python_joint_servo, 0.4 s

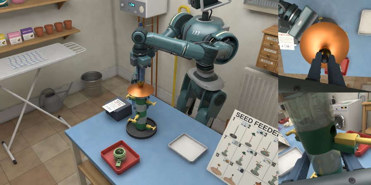R joints 63 -7 -81 52 -42 16 -79, 548 269 1046, 26 95 -17, 97 -26 0, 57. L joints 110 38 -93 69 -78 104 -137, 546 268 1213, -1 0 -100, -19 98 0, 14. Torso joints 485. Base. Camera 911 1218 1788, -29 -79 -54, -93 36 -2
right.servo_j([1.107, -0.118, -1.406, 0.916, -0.734, 0.287, -1.373])
right.gripper.move(0.057)
left.servo_j([1.915, 0.669, -1.623, 1.211, -1.369, 1.820, -2.392])
left.gripper.move(0.014)
torso.move(0.485)
base.move(0.000, 0.000, 0.000)

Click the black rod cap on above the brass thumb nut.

right.servo_j([1.106, -0.121, -1.401, 0.911, -0.733, 0.289, -1.377])
right.gripper.move(0.049)
left.servo_j([1.882, 0.685, -1.629, 1.241, -1.381, 1.788, -2.382])
left.gripper.move(0.000)
